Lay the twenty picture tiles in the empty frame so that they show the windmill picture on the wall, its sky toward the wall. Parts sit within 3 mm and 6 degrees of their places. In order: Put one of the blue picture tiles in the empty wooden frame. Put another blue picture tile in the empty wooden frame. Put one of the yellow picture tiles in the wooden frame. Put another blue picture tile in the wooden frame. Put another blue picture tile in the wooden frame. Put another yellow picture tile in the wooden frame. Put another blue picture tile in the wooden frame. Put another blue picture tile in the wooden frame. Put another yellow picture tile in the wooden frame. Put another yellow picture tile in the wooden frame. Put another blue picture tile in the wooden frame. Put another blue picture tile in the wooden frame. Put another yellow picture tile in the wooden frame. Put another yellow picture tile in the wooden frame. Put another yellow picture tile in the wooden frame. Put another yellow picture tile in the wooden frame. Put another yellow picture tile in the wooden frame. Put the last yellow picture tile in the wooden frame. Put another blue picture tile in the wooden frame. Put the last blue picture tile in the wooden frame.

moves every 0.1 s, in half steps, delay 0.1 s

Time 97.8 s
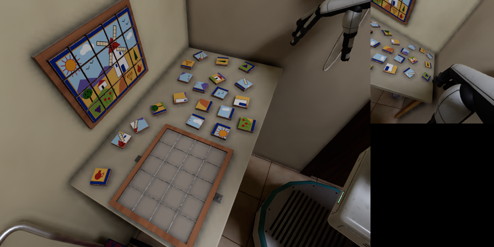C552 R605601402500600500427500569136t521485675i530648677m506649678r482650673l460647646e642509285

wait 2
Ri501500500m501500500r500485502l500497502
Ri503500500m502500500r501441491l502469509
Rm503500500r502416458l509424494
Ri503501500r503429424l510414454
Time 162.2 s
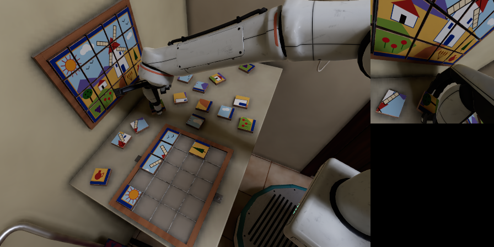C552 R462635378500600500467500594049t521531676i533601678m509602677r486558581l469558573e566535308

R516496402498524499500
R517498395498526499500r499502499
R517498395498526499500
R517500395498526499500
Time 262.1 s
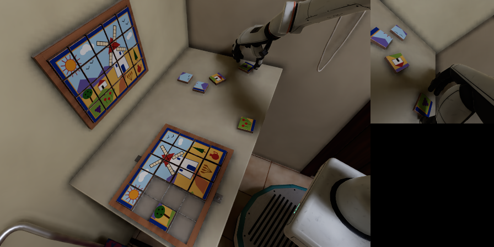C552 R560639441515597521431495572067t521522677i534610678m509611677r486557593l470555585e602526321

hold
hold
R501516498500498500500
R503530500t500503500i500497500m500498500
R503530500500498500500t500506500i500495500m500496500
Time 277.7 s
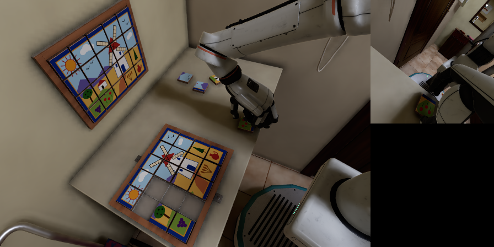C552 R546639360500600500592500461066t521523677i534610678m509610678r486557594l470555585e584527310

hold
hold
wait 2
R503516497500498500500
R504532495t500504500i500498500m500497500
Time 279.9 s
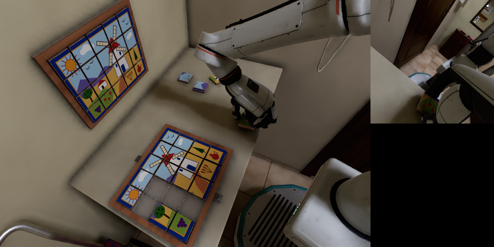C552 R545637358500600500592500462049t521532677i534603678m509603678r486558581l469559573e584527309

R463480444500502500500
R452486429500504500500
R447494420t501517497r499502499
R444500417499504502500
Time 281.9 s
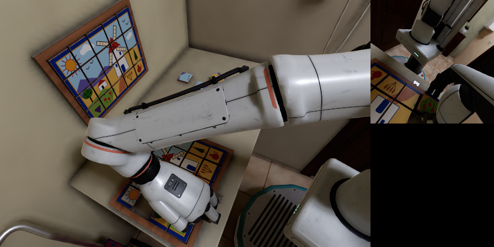C552 R494636288501600500588499452049t521532677i534603678m509603678r485561580l469560572e558538291

R502498501
R502500501
R499510504497498495500
R496520505495498488500t501513498i500494499m500494499
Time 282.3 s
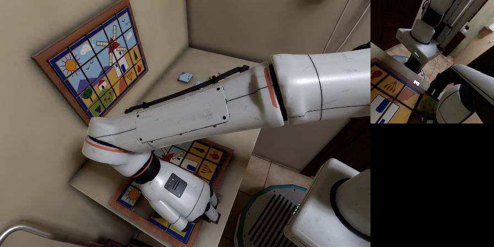C552 R494636288501600500588499453049t521532677i534603678m509603678r485561580l469560572e558538291

R496522505496498489500t500504500i500498500m500498500
R500516503497500495500t500499500i500501500m500501500
R502506501t500499500i500502500
R502500501500500500500t500499500i500502500m500502500
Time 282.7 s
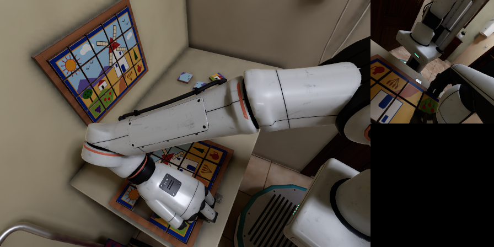C552 R493640289508600496588491453052t521530677i534604678m509604678r485561580l469560572e552543292

Rt500498500i500502500m500502500
Rt500497500i500502500
Rt500496500
hold
R503496500t500496500i500501500m500501500r501500500l499500500
R503480500502500504500t501492500i500504500m500504500r501498506l500497504
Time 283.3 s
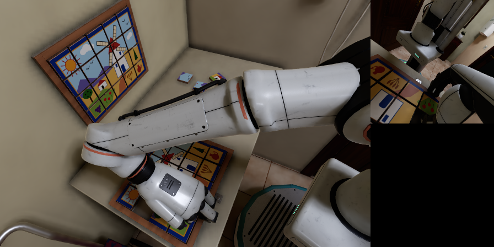C552 R493640289508600496588492454057t521527677i534606678m509606678r485561580l469560572e552543293

R504466501504500508500t501495500m500504500r501498505l500498504
R510466513505496509500t500498500r500497510l501497508
R512476533505492509500l501499504
R514486558502488507500r499500505l501500502
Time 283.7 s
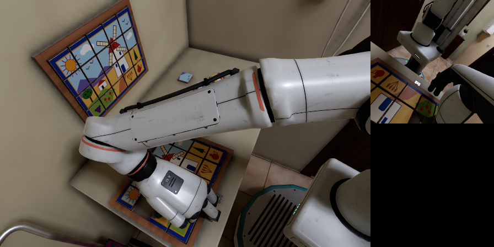C552 R493635290503600499589497455067t521521677i534610678m509610678r487558586l468557577e556539292

R517490579500484503500r499500503l501500502
R522494593501482498500r500500503
R522496602501480498500l500500502
R523500604501478498500l500500503
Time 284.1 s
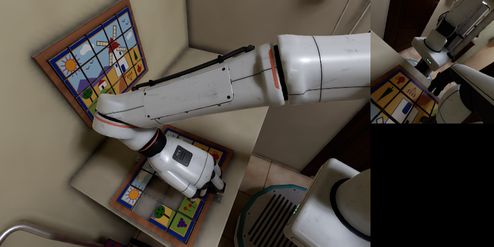C552 R497633306500600500594500465067t521522677i534610678m509610678r486557592l469556581e560536296

R523500604501478498500r500500501
R524500606503478500500
R524498606503478500500l501499501
R523498607503478500500
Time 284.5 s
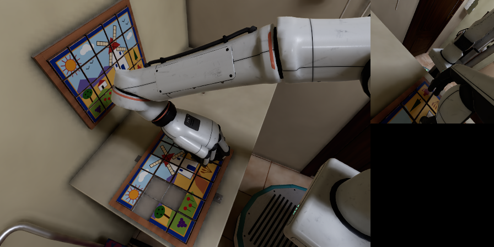C552 R502633329499600499598500481067t521522677i534610678m509610678r486557594l469556584e562536302

R521500606503478500500
R523500604504478498500
R524498606504478498500
R523498607503478500500
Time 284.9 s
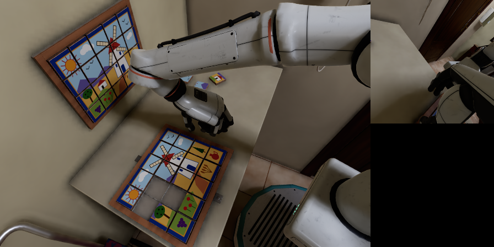C552 R507633352500600499600500497067t521522677i534610678m509610678r486557594l470555585e563537308

R523498607503478500500
R523498607503478500500
R523500604503478500500
R523498604503478500500
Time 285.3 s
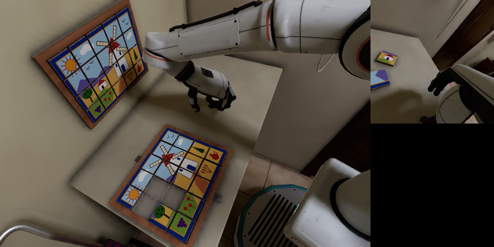C552 R512633375500600499599500514067t521522677i534610678m509610678r486557594l470555585e565538315

R524498606502478501500
R524500606502478501500
R523500607504478501500
R521498606504478501500
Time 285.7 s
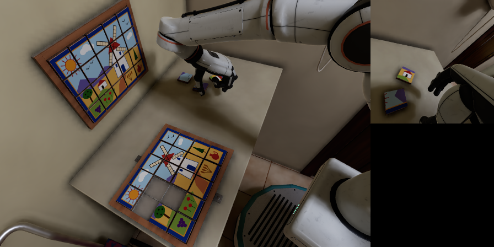C552 R517633395500600498596500528067t521522677i534610678m509610678r486557594l470555585e566541323

R522500602502478501500
R518512588502482501500
R515522572504484501500
R509522546504490501500
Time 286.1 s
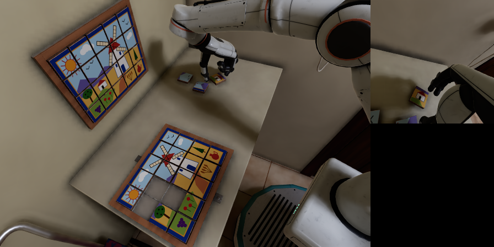C552 R522634417500600498590501544067t521522677i534610678m509610678r486557594l470555585e567546331

R505514528504494501500
R503508513
hold
hold
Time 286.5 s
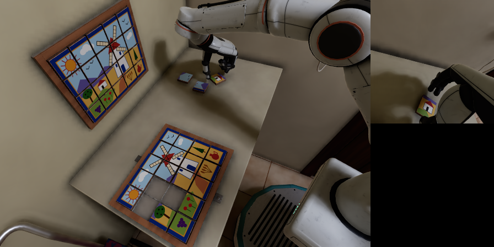C552 R524638427500600499587500550067t521522677i534610678m509610678r486557594l470555585e567548334

hold
R501516498
R501532498500498500500t500503500i500497500m500497500
R501530498t500509500i500491500m500491500
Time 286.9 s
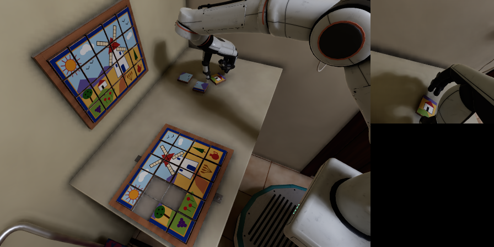C552 R524639427500600500587500550067t521522677i534610678m509610678r486557594l470555585e567548334

R501518498t500502500i500499500m500499500
Rt500506499i499497499m500497499r500500498l500501499
R503504497t501512498i499495499m500495498r500500496l501501496
Rt501519497i499490499m499490498r500500496
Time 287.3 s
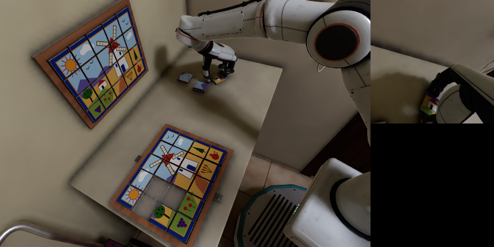C552 R524644427500600500586500551057t521527677i534606678m509606678r486557594l470555584e566549334

Rr500500496l501501496
Ri500492499m500492498r500500496l501501496
Rt501516497i500491499m500492498r500500496
R501502498r500501496l500501497
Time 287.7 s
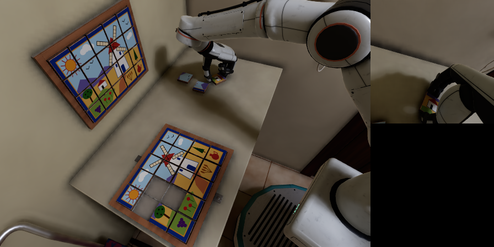C552 R524644427500600500586500551050t521531676i533603678m509603677r486557588l470557579e566548334

R501494498r499501496l500500497
R501484498
R503472500t501517497i499492498r499501496l500501497
R501462498500498500500
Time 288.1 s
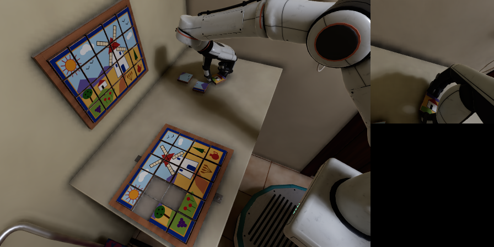C552 R524643427500600500586500551050t521531676i534602678m509602677r486558584l470557575e566548334

R497462487500494500500
R493468474500490500500r500502498l500501499
R487476456500482500500
R482482443500474500500
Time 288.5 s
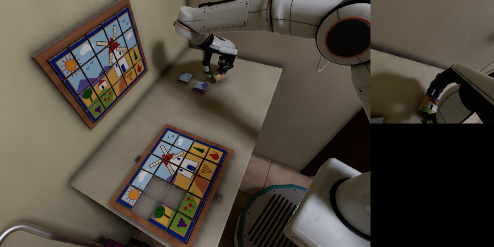C552 R523636424500600500584500554049t521531676i534602678m509602677r486559581l469559573e568544331

R478488430500468500500
R474494421500464500500
R473498420499464502500
R474498421499464502500
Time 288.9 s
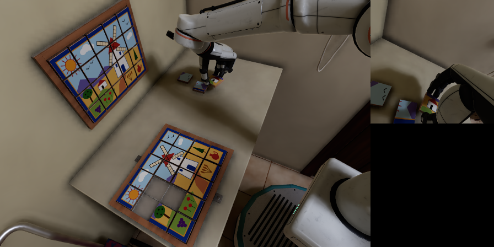C552 R518633410500600500569500573049t521531676i534602678m509602677r486560580l469559573e573535319

R477496421500466500500
R475496420500466500500
R474498421497464500500
R474498421497464500500
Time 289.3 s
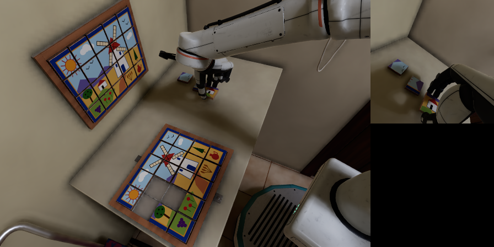C552 R511633392500600501546499589049t521531676i534602678m509602677r486560580l469559573e579528308

R475498420499464502500
R475496420499464502500
R477496421497464500500
R476498423497464500500
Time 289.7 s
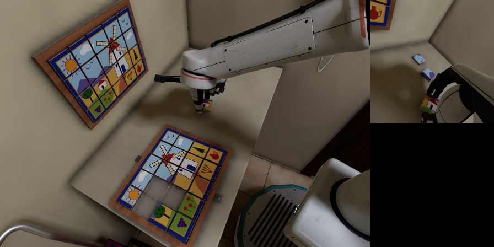C552 R505633375500600501520499598049t521531676i534602678m509602677r486560580l469559573e586524300

R474498421499464502500
R474498421499464502500
R475498420497464500500
R475496420497464500500
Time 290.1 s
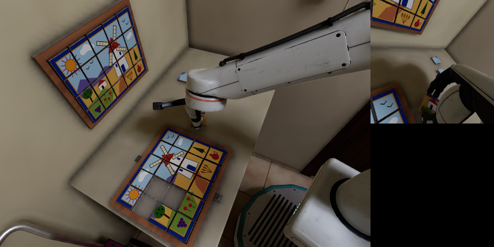C552 R499634360500600501496499600049t521531676i534602678m509602677r486560580l469559573e592522294

R476496423499464502500
R476498423497464503500
R474498421496464502500
R474498421497464500500
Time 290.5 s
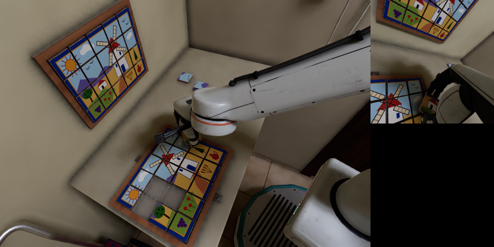C552 R492633340500600501465499594049t521531676i534602678m509602677r486560580l469559573e597520291

R473498423497464500500
R476498423497464500500
R474498424499464502500
R474496424499464502500
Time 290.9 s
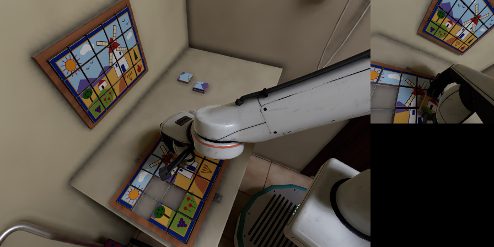C552 R486634323501600501440500580049t521531676i534602678m509602677r486560580l469559573e599520289

R474496421497464500500
R474498421496464502500
R476504431496468502500
R481508445497474500500
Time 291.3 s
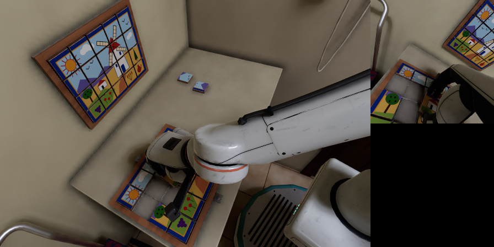C552 R479634306500600501421500561049t521531676i534602678m509602677r486560580l469559573e599520287

R485510462499482502500t503517497r500501499
R492508478499488502500
R498502490
hold
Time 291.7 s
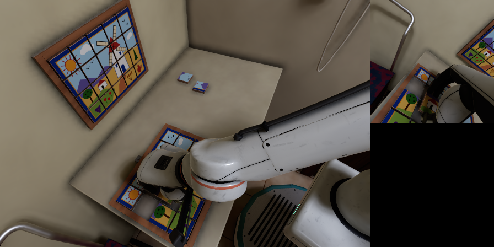C552 R476636297500600501412500548049t522531677i534602678m509602677r486561579l469559573e597520287

hold
R502498501499500502500
hold
hold
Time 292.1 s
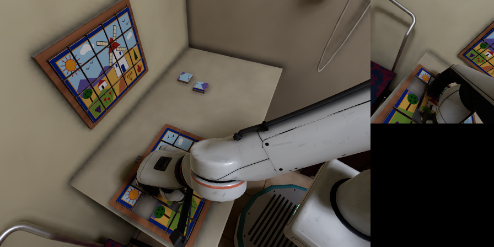C552 R476636296500600500412500548049t522531677i534602678m509602677r486561579l469559573e597520287

Rt500517497
R502498501
R502498504
hold
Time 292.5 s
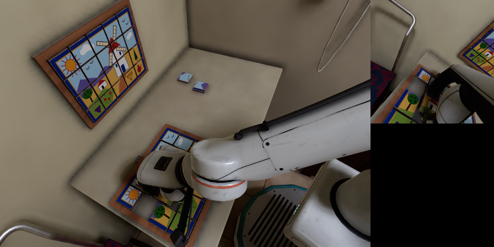C552 R476636296500600500412500548049t522531677i534602678m509602677r486561579l469559573e597520287

hold
hold
R502510501498498499500
R499520502t501513498i499494499m500495499
R499522502t500504500i500498500m500498500
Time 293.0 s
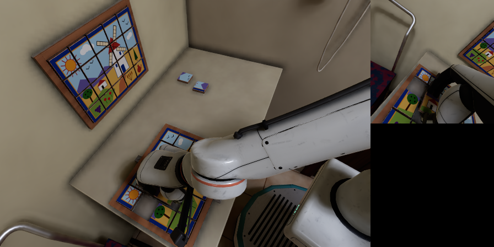C552 R476636296500600500412500547049t521531677i534602678m509602677r486561579l469559573e596520287

R502514501t500499500i500501500m500501500
R503506503t500499500i500501500m500501500
R502500501500500500500t500499500i500502500m500502500
R502498501t500498500i500503500m500503500
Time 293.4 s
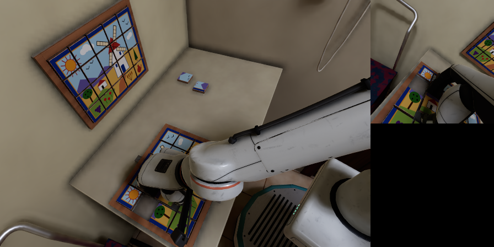C552 R475641297500600499412501547053t521529677i534603678m509603678r486561579l469559573e594521287

R502496501498500496500t500497500i500503500
R499494504495500491500i500501500r500499502l500499502
R499492504493500486500r500495505l500500504
R502494501493500486500i500501500r500497509l500498506
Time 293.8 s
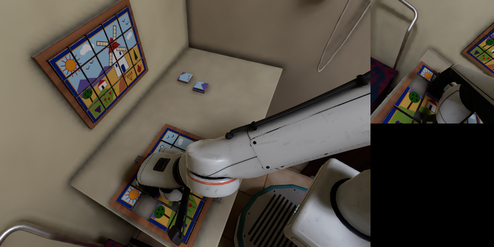C552 R475640297504600498412505547058t521526677i534606678m509606678r486560580l469559573e593521287

R508492496495500488500i500501500r500499505l501497508
R516494493496500492500r500500503
R520496491r500500503l501498504
R520498491l501500502
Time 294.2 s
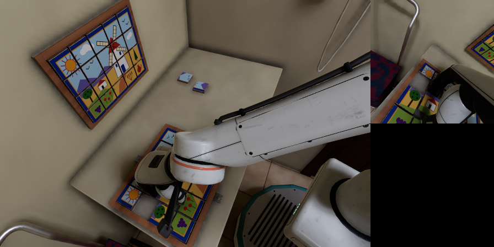C552 R477639296513599493412515546059t521526677i534607678m509606678r486557587l469556581e591522287

R515498494r500500503l501500502
R510500498r500500503
Rr500500503
hold
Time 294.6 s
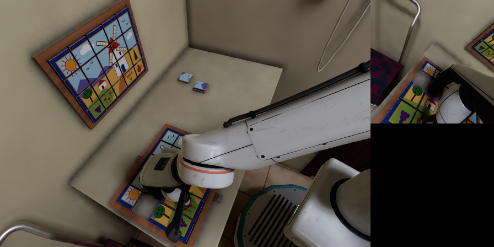C552 R480639294513599493412514546059t521526677i534607678m509606678r486557591l470556584e594521287

hold
R504486498502500507500t500496500i500504500m500504500r500500501
R506476499506500515500
R507474514509504518500i500503500
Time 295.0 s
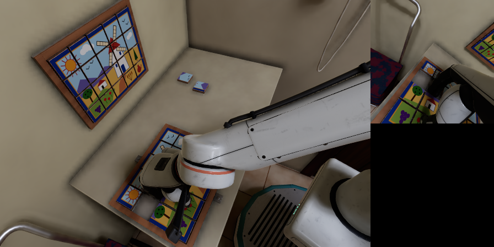C552 R480638294511599494412513546061t521525677i534608678m509607678r486557593l470556584e595521287

R507482532507512516500
R505488556504520511500
R506490578501524506500
R506494593497530503500
